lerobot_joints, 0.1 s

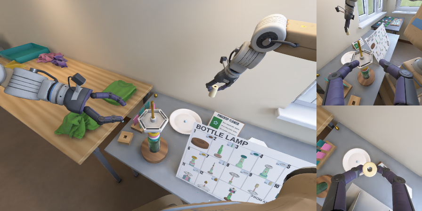R joints 115 64 -109 104 -75 -10 -127, 465 -458 300, 42 -12 -90, -27 -96 0, 24, tips 0 -20 146, 0 21 146. L joints 74 18 -47 76 -83 24 132, 396 -6 382, -25 -85 -47, -96 29 -1, 48, tips 0 32 146, 0 -32 146. Torso joints 507. Base. Head -20 45. Camera 98 -30 678, 66 -24 -71, -34 -94 0
{"right_j1.pos": 115.3, "right_j2.pos": 63.9, "right_j3.pos": -108.9, "right_j4.pos": 103.6, "right_j5.pos": -75.3, "right_j6.pos": -10.2, "right_j7.pos": -126.5, "right_grip.pos": 19, "right_thumb_x.pos": 0.0, "right_thumb_y.pos": -20.2, "right_thumb_z.pos": 145.6, "right_index_x.pos": 0.0, "right_index_y.pos": 20.8, "right_index_z.pos": 146.0, "left_j1.pos": 73.8, "left_j2.pos": 18.2, "left_j3.pos": -46.9, "left_j4.pos": 76.4, "left_j5.pos": -82.6, "left_j6.pos": 23.6, "left_j7.pos": 131.6, "left_grip.pos": 38, "left_thumb_x.pos": 0.0, "left_thumb_y.pos": 32.2, "left_thumb_z.pos": 145.9, "left_index_x.pos": 0.0, "left_index_y.pos": -32.2, "left_index_z.pos": 146.2, "t1.pos": 506.6, "forward.pos": 0.0, "left.pos": 0.0, "turn_left.pos": 0.0, "pan.pos": -19.9, "tilt.pos": 44.9}

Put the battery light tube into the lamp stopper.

{"right_j1.pos": 124.7, "right_j2.pos": 58.5, "right_j3.pos": -114.7, "right_j4.pos": 111.2, "right_j5.pos": -75.0, "right_j6.pos": -4.3, "right_j7.pos": -120.7, "right_grip.pos": 8, "right_thumb_x.pos": 0.0, "right_thumb_y.pos": -3.7, "right_thumb_z.pos": 138.9, "right_index_x.pos": 0.0, "right_index_y.pos": -2.8, "right_index_z.pos": 136.2, "left_j1.pos": 73.8, "left_j2.pos": 18.3, "left_j3.pos": -46.8, "left_j4.pos": 76.5, "left_j5.pos": -82.5, "left_j6.pos": 23.5, "left_j7.pos": 131.7, "left_grip.pos": 38, "left_thumb_x.pos": 0.0, "left_thumb_y.pos": 32.2, "left_thumb_z.pos": 146.0, "left_index_x.pos": 0.0, "left_index_y.pos": -32.3, "left_index_z.pos": 146.2, "t1.pos": 506.3, "forward.pos": 0.0, "left.pos": 0.0, "turn_left.pos": 0.0, "pan.pos": -19.8, "tilt.pos": 44.9}
